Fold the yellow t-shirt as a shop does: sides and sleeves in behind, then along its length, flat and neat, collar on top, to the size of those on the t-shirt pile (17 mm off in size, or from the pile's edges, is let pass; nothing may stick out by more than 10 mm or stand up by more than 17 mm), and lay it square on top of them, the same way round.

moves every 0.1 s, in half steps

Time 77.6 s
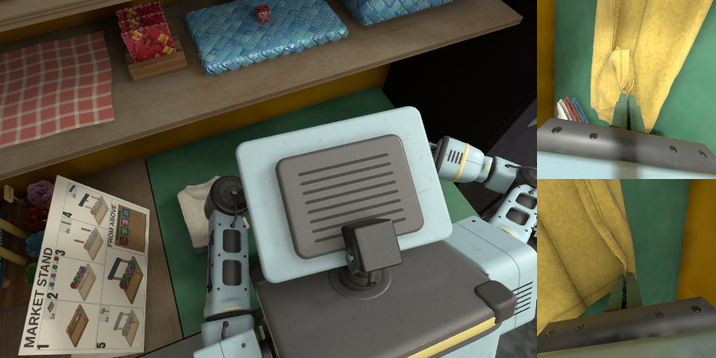C559 R570740419464577553457436564003e657689352 L523739358464576553543564437002e471668335

L500500500
hold
hold
R502502499501500502500 L503500497502500500500
R502502499503500503500 L506502493503500503500
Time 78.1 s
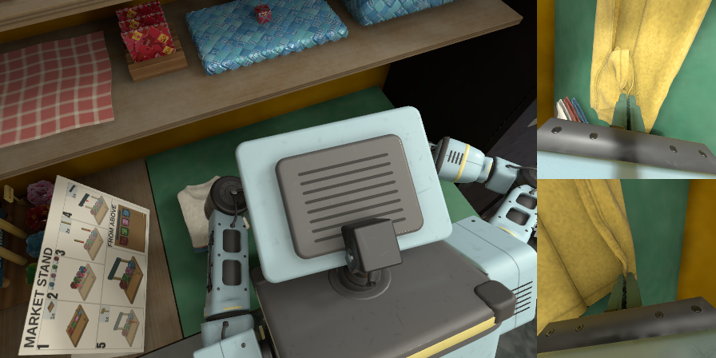C559 R571740419464576554458435563003e658689351 L523739358464576554543565437002e471669335

R501502496503498503500 L506502491505500503500
R501504496503498503500 L506500491
L503500495501500502500
hold
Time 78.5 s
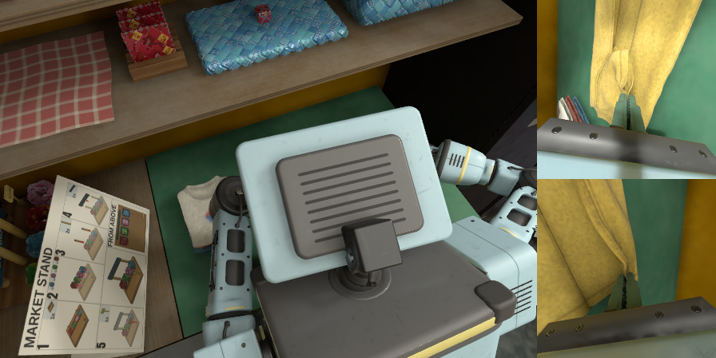C559 R571741418462574555458433562003e659689350 L524739356463574555541567438002e474669335

hold
hold
R500500500500502500514 L500500500500500500515
hold
R500500500
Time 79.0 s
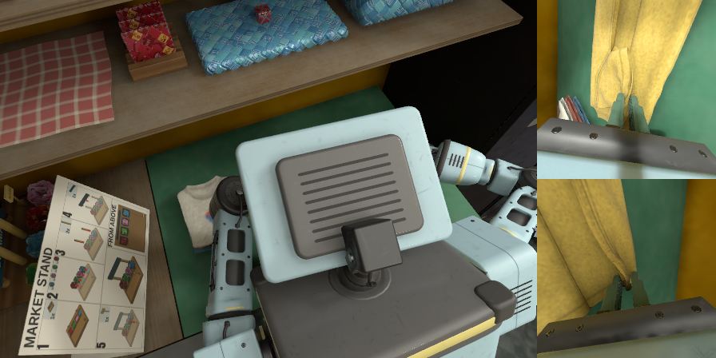C559 R571741418463574555459433562017e659689350 L524739356462574555541567438017e474669335

hold
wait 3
R502500499 L500500498499500498500
R503500497499500498500 L503500495
R506500491495500497500 L506500491497500497500
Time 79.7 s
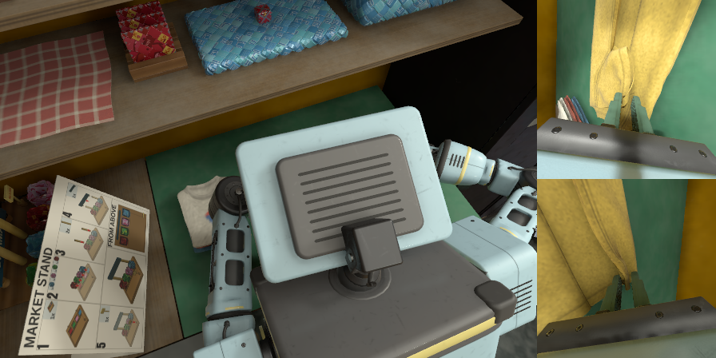C559 R571741418463575555458434562017e659688350 L524739356463575555542566438017e473669335

R508500485493498496500 L509500488493500496500
R511500482491500494500 L511498482489500493500
R514500479490500491500 L514498479489500493500
R516498479489500493500 L514498479489500493500
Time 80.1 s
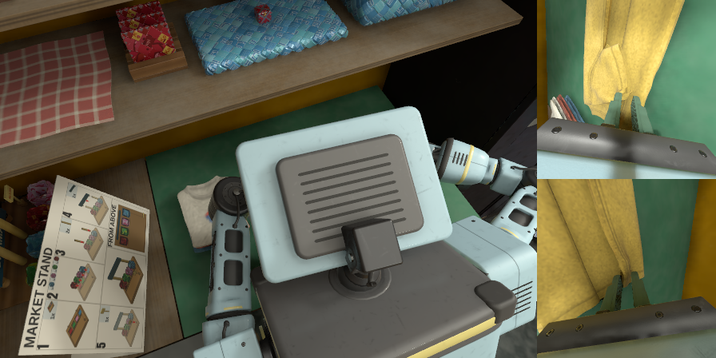C559 R573741414466580550455440566017e660687350 L527739352466580550545560434017e473670335

R516496479489500493500 L516496479489500493500
R513496481489500493500 L513494481489500493500
R511494482489500493500 L510494484489500493500
R508488485489500493500 L507490487491500494500
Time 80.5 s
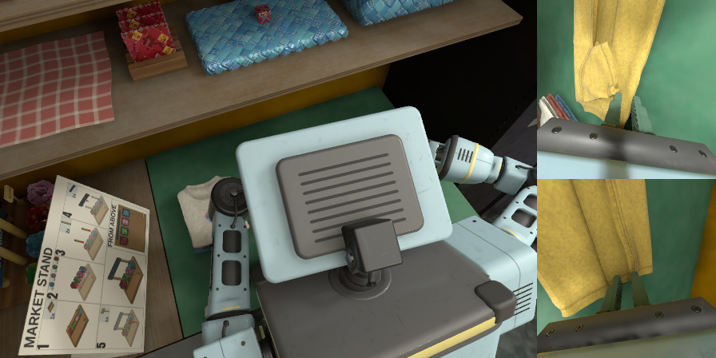C559 R576740410471585543452448571017e661685349 L530738348471585543548552429017e472671335

R507482489489500493500 L509484488491500494500
R507476489491500494500 L507480489491500494500
R506474491491500494500 L506476491491500494500
R503472495491500494500 L503476495491500494500
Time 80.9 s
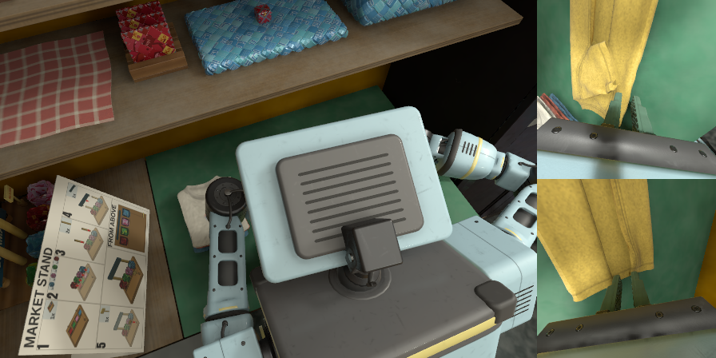C559 R578734408475589537450455574017e660683350 L531733346475589537550545426017e470670335

R503476497493500496500e496488507 L501478496493500496500
R500482498 L500484498
R500490500499500498500 L502490500498500500500
R500496500
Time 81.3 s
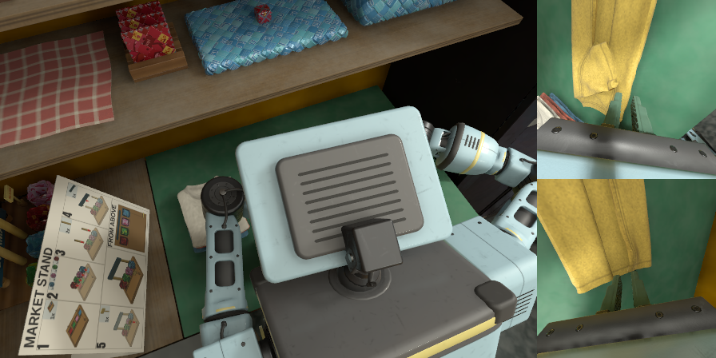C559 R578731407477591534449459575017e659682351 L532730345477591534551541424017e468669334

hold
L498500500
hold
L500500500
hold
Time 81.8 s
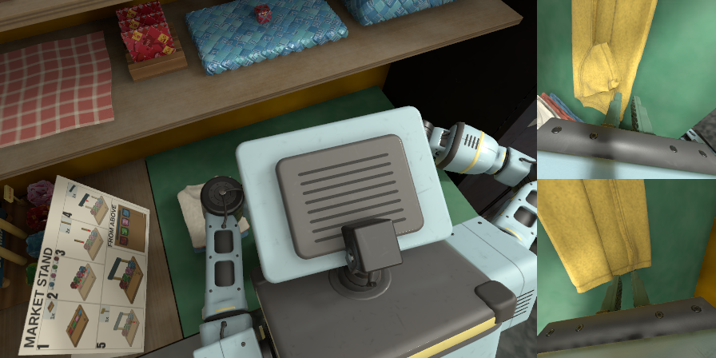C559 R578730407477591534449459575017e659682351 L532730345477591534551541424017e468668334

R500500502498500500490 L497500503499500498490
R497502505494500499500 L494502507497500497500
R493502513491502496500 L488504515491500494500
R493506521488502491500 L481506524486500490500
